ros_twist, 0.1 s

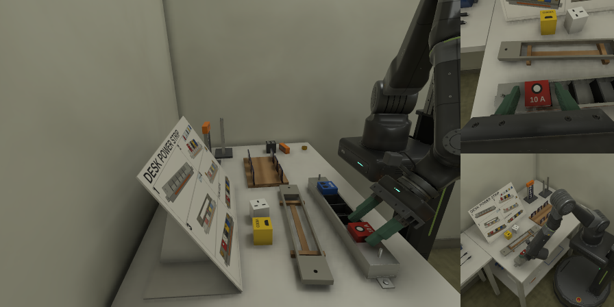R 361 403 57, 69 -1 -73, -2 -100 0, 64. Base. Camera 651 807 418, -1 -93 -37, -100 3 -6

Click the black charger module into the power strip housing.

twist: {linear: {x: 0.006, y: -0.008, z: 0.040}, angular: {x: 0.00, y: 0.00, z: 0.00}}
gripper: {position: 0.064}
cmd_vel: {linear: {x: 0.000, y: 0.000}, angular: {z: 0.00}}
